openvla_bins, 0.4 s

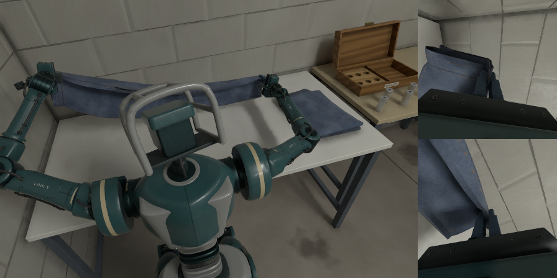R 279 -326 1369, -33 -59 74, 17 -81 -57, 8. L -625 -262 1022, -35 -41 85, 8 -91 -41, 7. Base. Camera 1673, -7 -74 -67

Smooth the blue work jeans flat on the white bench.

129 129 130 141 129 133 14 127 130 130 141 128 134 13 128 128 128
